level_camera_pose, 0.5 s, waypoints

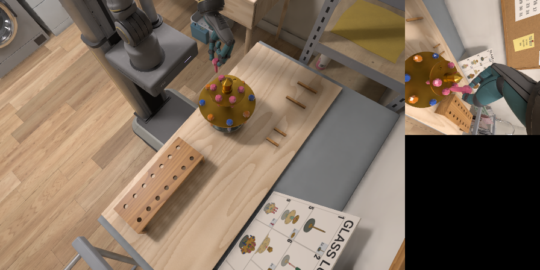R -6 513 428, -32 89 -32, 69 -1 -73, 7, tips 13 26 104, 13 54 105, 6 38 52. Base. Camera 804, -8 92 38, 100 8 0
R498628357468589468569499427007t500500500i500500500m500500500 B500500500

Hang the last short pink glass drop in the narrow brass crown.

R513636358468588465574500432000t501511497i501489497
